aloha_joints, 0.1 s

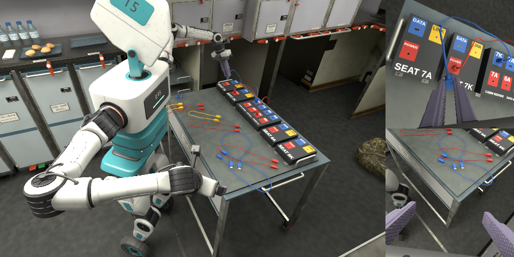R joints 127 72 -123 107 -46 67 121, 429 -228 1068, 6 62 -78, 99 -10 0, 128. L joints 50 117 -71 79 122 -57 -152, 279 733 989, 37 6 -93, 88 -35 33, 15. Torso joints 384. Base. Camera 556 -713 1728, -26 72 -64, 94 35 1
[0.873, 2.040, -1.241, 1.386, 2.137, -0.998, -2.644, 0.12, 2.219, 1.250, -2.146, 1.862, -0.802, 1.171, 2.103, 1.00, 0.384, 0.000, 0.000, 0.000]

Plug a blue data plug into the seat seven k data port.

[0.857, 2.059, -1.287, 1.558, 1.918, -0.633, -2.604, 0.00, 2.219, 1.249, -2.146, 1.861, -0.802, 1.170, 2.103, 1.00, 0.384, 0.000, 0.000, 0.000]
